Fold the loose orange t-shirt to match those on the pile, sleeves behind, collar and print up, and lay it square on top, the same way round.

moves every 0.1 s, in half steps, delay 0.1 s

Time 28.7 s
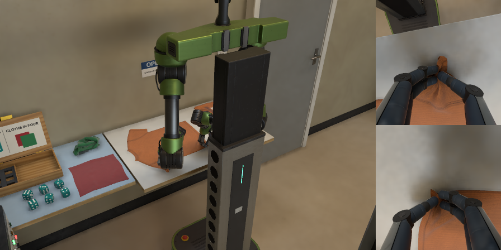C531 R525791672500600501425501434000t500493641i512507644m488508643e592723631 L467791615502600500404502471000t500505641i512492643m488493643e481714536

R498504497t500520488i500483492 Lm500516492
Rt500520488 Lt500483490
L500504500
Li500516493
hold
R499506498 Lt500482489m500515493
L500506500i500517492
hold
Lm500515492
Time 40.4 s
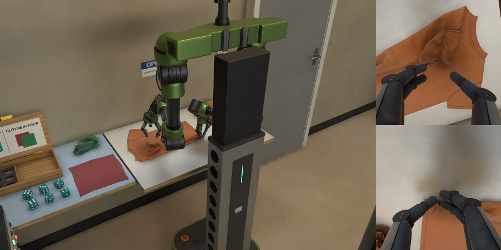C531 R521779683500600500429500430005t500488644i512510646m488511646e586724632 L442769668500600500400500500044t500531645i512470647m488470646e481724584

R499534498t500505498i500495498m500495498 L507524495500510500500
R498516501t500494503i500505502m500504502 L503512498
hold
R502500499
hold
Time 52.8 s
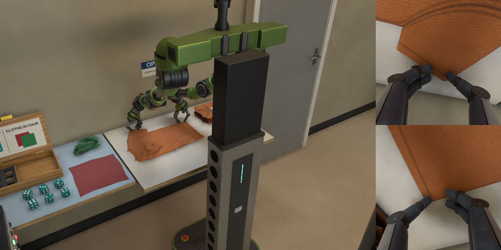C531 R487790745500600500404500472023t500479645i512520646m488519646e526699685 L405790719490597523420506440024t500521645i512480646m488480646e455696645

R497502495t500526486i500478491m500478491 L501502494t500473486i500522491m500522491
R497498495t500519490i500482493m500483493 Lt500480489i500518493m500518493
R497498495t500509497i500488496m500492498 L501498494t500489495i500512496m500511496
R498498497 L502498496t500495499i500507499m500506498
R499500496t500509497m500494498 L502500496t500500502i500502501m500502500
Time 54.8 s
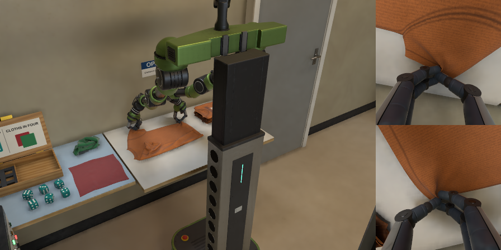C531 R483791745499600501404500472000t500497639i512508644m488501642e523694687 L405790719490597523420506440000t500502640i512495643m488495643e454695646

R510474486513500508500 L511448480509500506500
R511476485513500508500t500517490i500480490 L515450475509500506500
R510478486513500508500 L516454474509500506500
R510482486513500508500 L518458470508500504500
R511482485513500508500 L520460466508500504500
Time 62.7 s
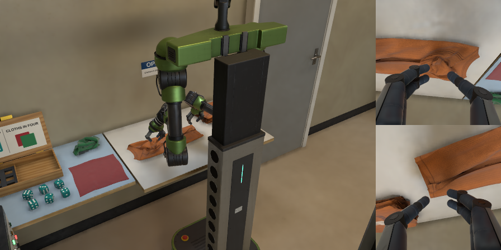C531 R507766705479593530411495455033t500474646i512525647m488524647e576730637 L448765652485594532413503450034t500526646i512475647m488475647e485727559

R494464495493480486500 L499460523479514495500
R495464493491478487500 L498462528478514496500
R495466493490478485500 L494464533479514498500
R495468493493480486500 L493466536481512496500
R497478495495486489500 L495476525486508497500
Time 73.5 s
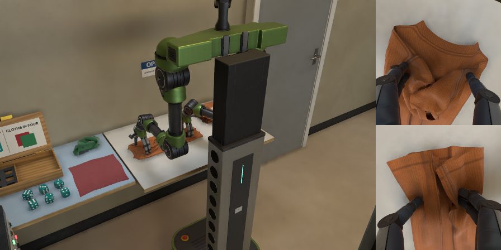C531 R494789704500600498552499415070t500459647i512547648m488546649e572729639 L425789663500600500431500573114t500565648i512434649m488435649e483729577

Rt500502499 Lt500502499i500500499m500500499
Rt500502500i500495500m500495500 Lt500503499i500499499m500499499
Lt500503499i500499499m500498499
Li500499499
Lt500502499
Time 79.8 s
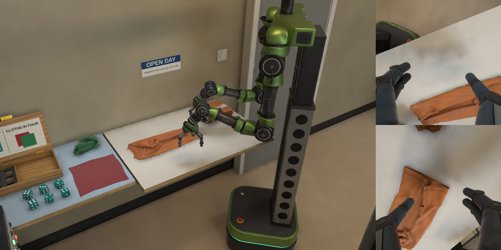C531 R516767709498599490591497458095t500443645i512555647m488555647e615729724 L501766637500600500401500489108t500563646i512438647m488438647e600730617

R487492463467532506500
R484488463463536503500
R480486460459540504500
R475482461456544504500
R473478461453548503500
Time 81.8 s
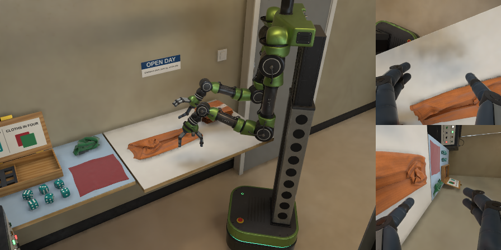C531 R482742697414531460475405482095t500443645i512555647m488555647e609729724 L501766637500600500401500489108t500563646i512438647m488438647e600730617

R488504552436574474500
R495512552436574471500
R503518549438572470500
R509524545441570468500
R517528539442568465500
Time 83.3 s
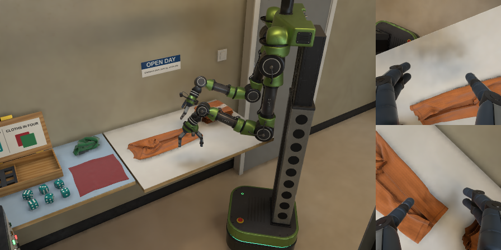C531 R490760722455587521514484598095t500443645i512555647m488555647e601728726 L501766637500600500401500489108t500563646i512438647m488438647e600730617

R525524515472550471500
R524520513476546473500
R520516511478540476500
R516514509481536479500
R513512508482532481500
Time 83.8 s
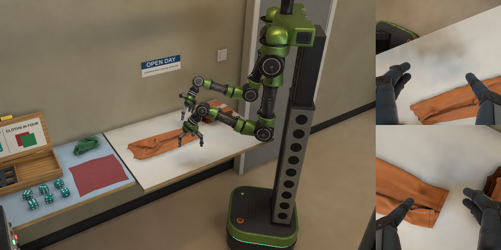C531 R496766725485598511551498586095t500443645i512555647m488555647e598727727 L501766637500600500401500489108t500563646i512438647m488438647e600730617

R512510506484528484500
R511506505488524486500
R508504502490518490500
R506502501494512492500
R504502502497508495500
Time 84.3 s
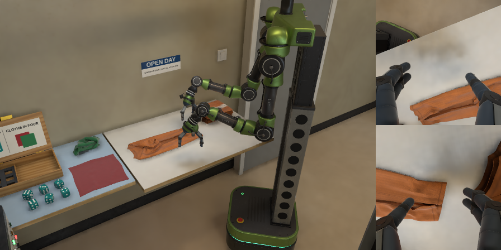C531 R499769726498600502568500574095t500443645i512555647m488555647e596726728 L501766637500600500401500489108t500563646i512438647m488438647e600730617

hold
hold
hold
R502502499t500501500 L506498530
R501508497t500509501i500494501m500494501 L511498561500498500500t500493501i500505501m500506501
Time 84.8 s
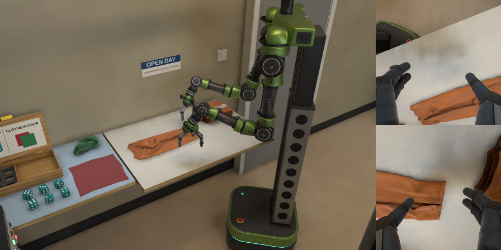C531 R499769726500600500570500571095t500443645i512555647m488555647e596726729 L501766637500600500401500489108t500563646i512438647m488438647e600730617

R501512497t500503500i500497500m500497500 L513500581t500498500i500502500m500503500
R501512497498500501500t500508500i500492500m500492500 L513500586500498500500t500493500i500507500m500504500
R501512497t500510499i500490499m500490499 L514502583500498500500t500498499i500502499m500503499
R502512499t500511500i500489500m500489500 L514502580500496500500t500494499i500506499m500507499
R502512499t500511500i500488500m500488500 L514502576m500504500
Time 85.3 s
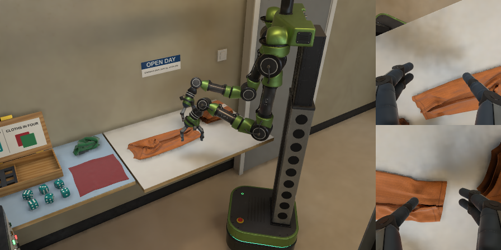C531 R499772726500600500570500571074t500454645i512546647m488546647e596726728 L504766654500600500401500487096t500557646i512444647m488444647e597730618

R501512497t500508500i500494500m500494500 L511502572t500495500i500508500m500505500
R501514497t500519496i500486498m500486498 L512502570501498502500t500495500i500505500m500506500
R501514497t500505500i500495500m500494500 L512504567t500495500i500505500
R502512499t500504500i500495500m500495500 L513504564502496499500t500495500i500505500m500505500
R501512497t500501502i500496501m500496501 L513506561t500495500i500505500m500505500
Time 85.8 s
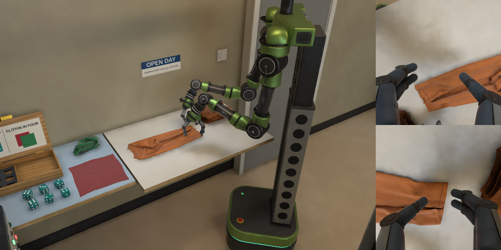C531 R498775725500600500570500571045t500470644i512532646m488532646e596726728 L506767670500600500401499485081t500550645i512452646m488452646e592729622

R501512497 L512504560t500495500i500505500m500505500
R501512497t500504500i500495500m500495500 L513508557500498500500t500495500i500505500m500505500
R501512497t500504499 L512506555t500495500i500505500m500505500
R501512497t500511497i500492498m500492498 L512508552501496502500t500491500i500505500m500505500
R501512497t500501500i500497500m500497500 L511508548t500495500i500505500m500505500
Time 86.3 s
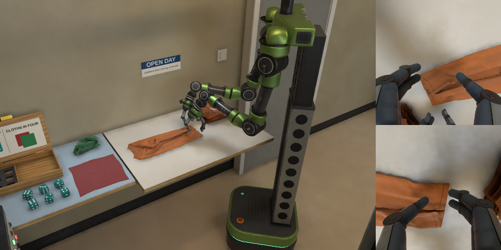C531 R498778725500600500570500571036t500474645i512527646m488527646e596726728 L509769683500600500401500483067t500542645i512459646m488459646e588728627

R502512499t500505499i500495499m500495499 L512510545t500495500i500509500m500509500
R502512499t500497502i500500501m500500501 L512510542500498500500t500495500i500505500m500505500
R502512499t500505499i500497499m500497499 L511512541t500495500i500508500m500508500
R502512499t500498501i500500501m500501501 L513514540500498500500t500495500i500505500m500505500
R502512499 L512520538t500495500i500505500m500505500
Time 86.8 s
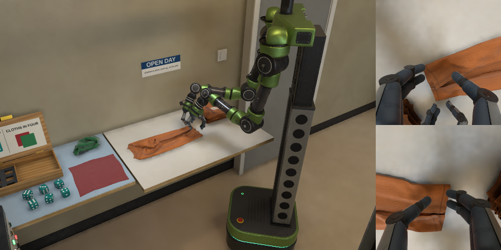C531 R498781725500600500570500571026t500479645i512522646m488522646e596726728 L511772693500600500402500481049t500534645i512468647m488468646e586727632

R502512499i500501501m500501501 L512532535t500495500i500505500m500505500
R502512499 L512548531t500495500i500505500m500505500
R502512499 L509558520t500495500i500505500m500505500
R502512499t500499500 L505558511t500497500i500502500m500501500
L504540502t500490497i500507498m500507498
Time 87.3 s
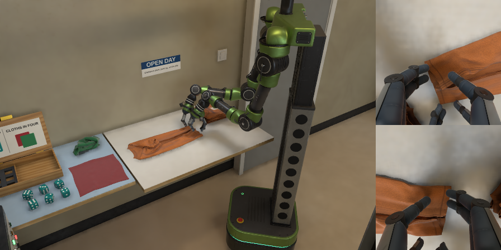C531 R498784725500600500570500571029t500476645i512523647m488523647e596726728 L513781700500600499402500481035t500527645i512475647m488475646e584727636

L503520501t500498500i500502500m500502500
Lt500491498i500507499m500507499
Lt500502501i500499501m500498501
Lm500499501
hold
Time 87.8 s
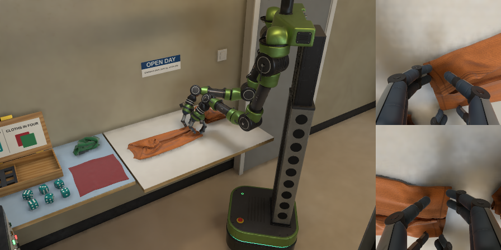C531 R498785725500600500570500571030t500476645i512523647m488523647e596726728 L513785700500600500402500481024t500520644i512479646m488479646e584726636

hold
R501498497 L501498497
L499498496
hold
hold
hold
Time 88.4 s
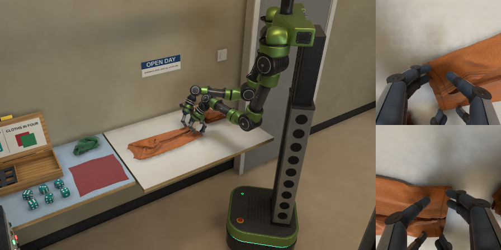C531 R498785725500600500570500571030t500476645i512523647m488523647e596726728 L513785700500600500402500481029t500523645i512477647m488477647e584726636

L502500499
R502504499 L503504498500498500500
R502508499501500502500 L503508498
R502512499 L504512499
R503512498 L503512501
R503512498 L503512501
R502510499 L502510499
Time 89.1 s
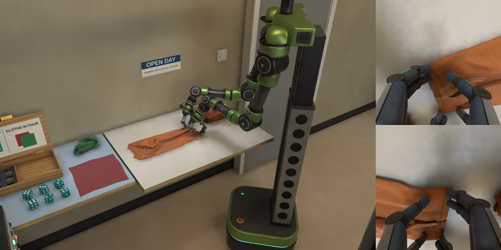C531 R498786725499600500570500571030t500476645i512523647m488523647e596726728 L513787700500600500402500480029t500523645i512477647m488477647e584726636

L502506499
hold
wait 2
R502500499 L502500499
R502502499 L502502499i500499500
R502506499
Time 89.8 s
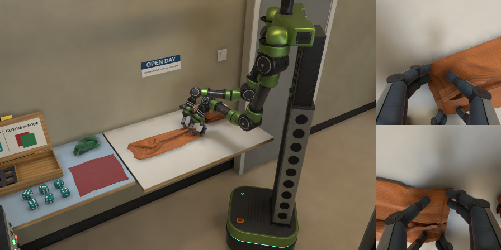C531 R498788725499600500570501571030t500476645i512523647m488523647e596726728 L513788700500600500402500480029t500523645i512477647m488477647e584726636

R502506499 L502502499
R502506499 L502502499
R502506499 L502504499
R502508499
hold
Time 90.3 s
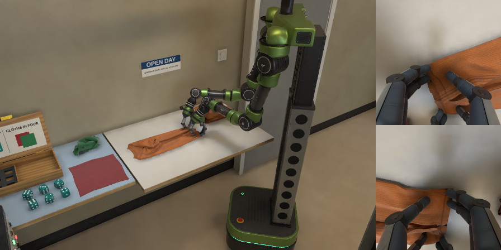C531 R498789725499600500570501571030t500476645i512523647m488523647e596726728 L513789700500600500402500480029t500523645i512477646m488477647e584726636

L502502499
R502504499 Lm500499500
L500504500
Rt500500501 Lt500501500
Lt500501501
Rm500501501
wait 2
Rt500499500 Lt500501500
hold
Rt500501500i500499500m500500501 Lt500499500i500501500
Rt500504499i500497500m500498500 L501504497t500496499i500503500m500502500
R501504497t500510497i500493498m500493498 L498504497t500489497i500508498m500507498
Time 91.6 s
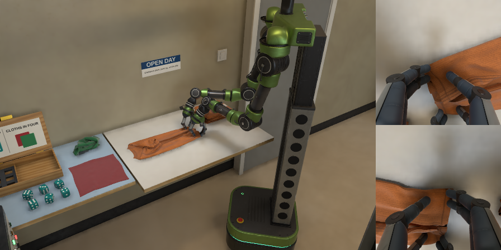C531 R498790725499600500570501571030t500476646i512523647m488523647e596726728 L513789700500600500402500480029t500523645i512477646m488477646e584726636

R499504496t500519492i500486495m500485495 Lt500480492i500515495m500515495
R498504494t500526488i500479492m500479493 L496502498t500473486i500522491m500522491
R497502495t500524487i500480492m500480492 L496502498t500476487i500520492m500521492
R497502495t500515493i500486495m500486495 L496500498t500488494i500512496m500513496
R497502495 L496502498t500491497m500511497
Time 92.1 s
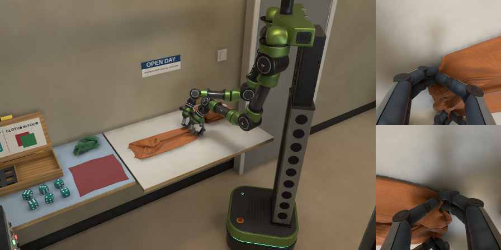C531 R497790724500600500570500571000t500495639i512509642m488510643e596726728 L512790700500600500402500480000t500503637i512492642m488491642e584726637

R498502494t500511495i500490496m500488496 L496502498i500508498
R498504494t500516492i500486494m500484494 L493502497t500488495i500511496m500513495
L493502497
R499504496t500517491i500484493m500483493 L496504498t500485492i500515493m500517493
Rt500518490m500482492 Lt500484491
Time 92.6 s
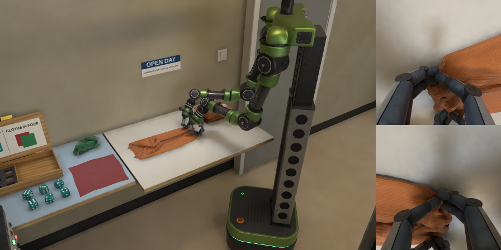C531 R496790723499600500570501571000t500496640i512508643m488510644e595726728 L511790700500600500402500480000t500502639i512493643m488491644e583726637

R501506497i500483492 Lt500485492
R502506499 Lt500486492i500513493m500516493
Lt500483490i500516492m500518492
L501506497
hold
L501504497i500517491m500519491
Lt500482489
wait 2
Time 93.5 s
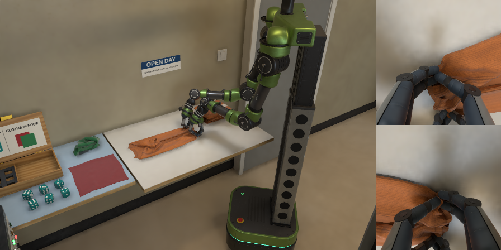C531 R496790723499600500570501571000t500496640i512508644m488510644e594726728 L511790700500600500402500480000t500502639i512494644m488493644e583726637

L502502499
Li500518491
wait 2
R495488496 L494484492
R487470492501500497500 L488468486501500497500
R476456487 L480452482
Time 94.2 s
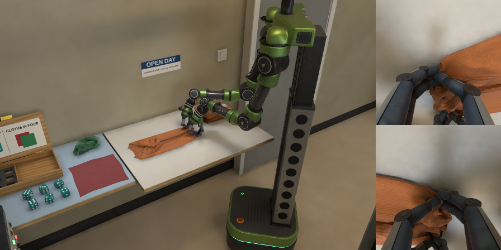C531 R496790723499600500570500571000t500496640i512508644m488510644e594726728 L511790699500600500402500480000t500501639i512493644m488498642e583726637

R474448484t500519489i500483492m500482491 L479448480
R474448484 L478448479
R474448484 L476448480
R474450484i500482491m500481491 L475450478
R471450483 L474450479
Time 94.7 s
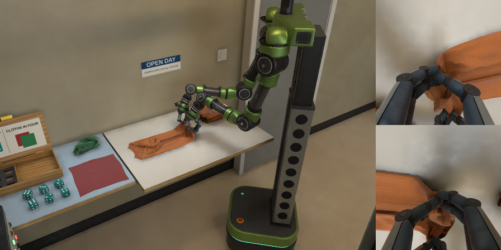C531 R490779720500600500570500571000t500496640i512508644m488509644e589724727 L505779695501600500402501480000t500501639i512493644m488498642e582726636

R473450482 L474452479
R470450482 L474450479
R472452481 L474452479
R472452481 L472452478
R472452481 L471452479
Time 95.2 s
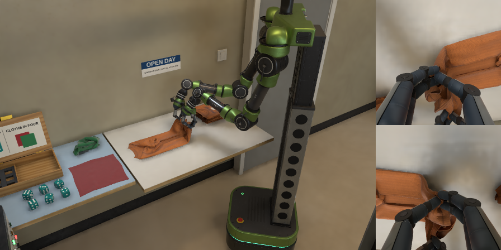C531 R484769716501600500570499571000t500496640i512507644m488509644e582721727 L499769691501600500402501480000t500501639i512493644m488498642e579725636

R472452481 L471452479
R470452482 L471452479
R472456481 L472456481
R481468486 L481468486
R493484493 L492484491
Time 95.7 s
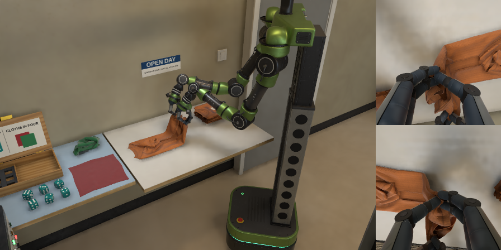C531 R476758712500600500570499571000t500496640i512507644m488509644e574717725 L492758686501600500402501480000t500501639i512493644m488498642e575724637

hold
hold
hold
hold
B501501500
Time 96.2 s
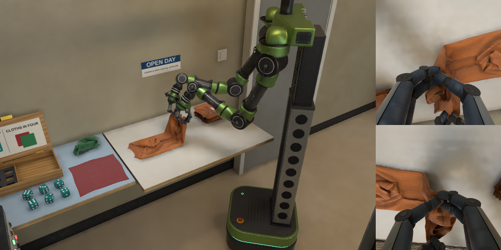C531 R476757712501600500570499571000t500496640i512507644m488509644e573716725 L491757685501600500402501480000t500501639i512493644m488498642e574724637

B506505500
B515514500
B525524500
B534533500
B541538500
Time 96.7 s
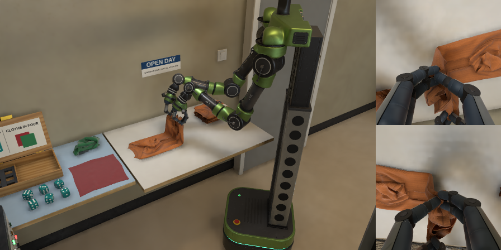C531 R468757707500600500570500571000t500496640i512507644m488509644e566716721 L483757681500600500402500480000t500501639i512493644m488498642e567724633

B545542500
B545542500
B542539499
Lt500484490i500518491m500514493 B536533499
B528526500
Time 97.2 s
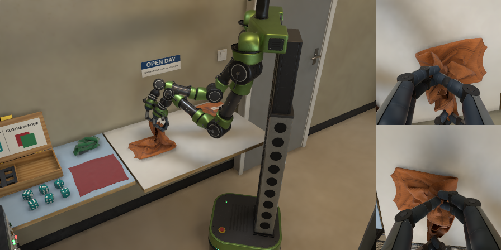C531 R440758690501600500570499571000t500496640i512507644m488509644e540717704 L455757663501600500402501480000t500500639i512495644m488498642e541724617

Lt500484490 B518517501
Lm500515492 B508507500
hold
Lt500483490i500518491
hold
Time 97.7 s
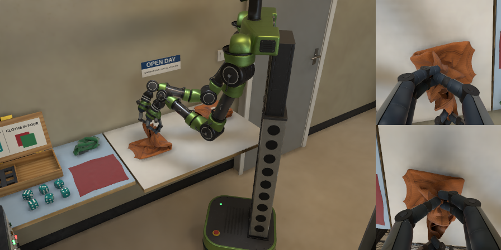C531 R433757685501600500570499571000t500496640i512507644m488509644e530717698 L449757659501600500402501480000t500499639i512495644m488498643e531724611

Li500518490
Lt500483489m500515492
Li500519490
hold
hold
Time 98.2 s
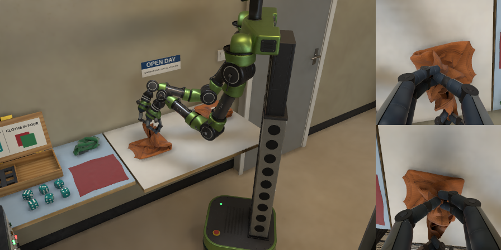C531 R432758685501600500570499571000t500496640i512507644m488509644e530716699 L448757659501600500402501480000t500499639i512495644m488498643e531724611

hold
L503498501
Lm500516491
hold
R502506499502500499500 L501506497502500499500
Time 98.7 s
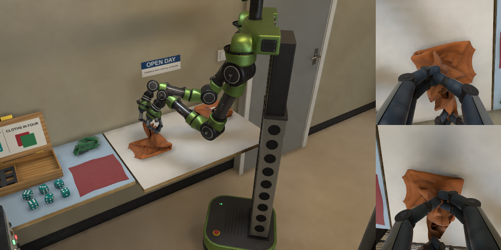C531 R433757685501600500570499571000t500496640i512507644m488509644e530717699 L448757659501600500402501480000t500499639i512495645m488498643e531724611

R501518497502500496500 L501520497502500496500
R498530497504500495500 L501532497504500495500
R495534496504500492500 L498538497505500494500
R496536498504500492500 L498538497505500494500
R496536498505500494500 L498538497505500494500
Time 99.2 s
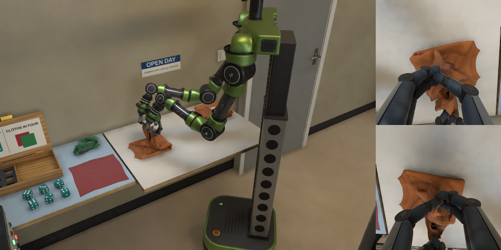C531 R432763685505600502570495571000t500496640i512507644m488509644e529716698 L448763659504600502402505480000t500499639i512495645m488498643e531724610

R498530497504500495500 L501530497504500495500
L501518497502500496500
R502504499
hold
hold
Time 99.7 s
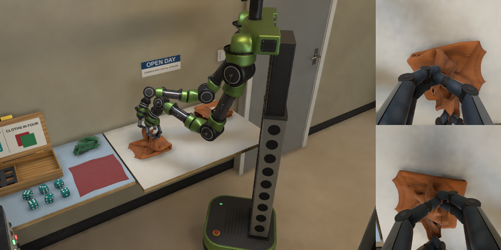C531 R432768685508600504570492571000t500496640i512507644m488509644e526714697 L448768659508600505402509480000t500499639i512495645m488498643e530724610

hold
hold
R503498501
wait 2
B503503500
B512511500
B522521500
B527526500
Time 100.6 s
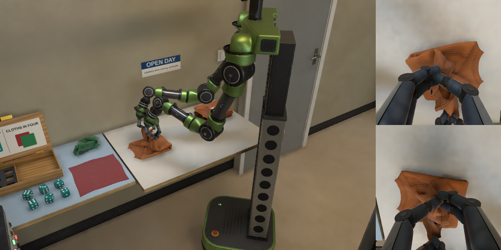C531 R429767684507600504570492571000t500496640i512507644m488509644e524714696 L445767657507600504402508480000t500499639i512495645m488498643e528724608

B524523500
B514513500
R511494505
hold
hold
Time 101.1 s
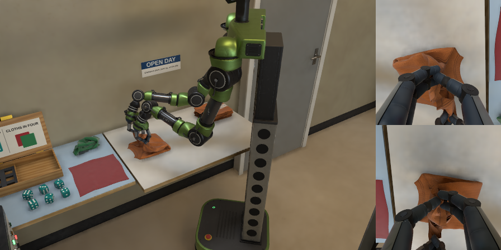C531 R417768676508600505570491571000t500496640i512507644m488509644e513714689 L433768649508600505402509480000t500499639i512495645m488498643e517724601

hold
hold
hold
hold
hold
